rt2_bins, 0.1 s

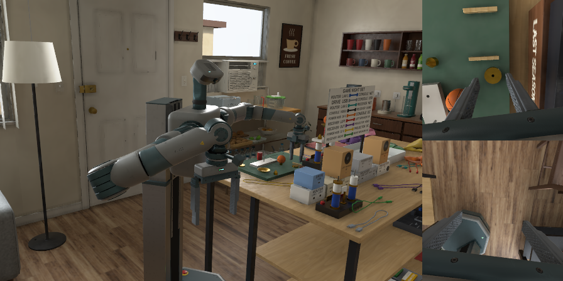R 285 -543 234, 0 -1 -100, -63 -78 0, 128. L 471 721 70, 0 0 -100, 88 -47 0, 56. Base. Camera 535 -1494 712, -26 93 -24, 96 28 3

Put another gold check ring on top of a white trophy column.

0 128 128 128 128 128 128 0 128 128 126 128 128 128 143 128 128 128
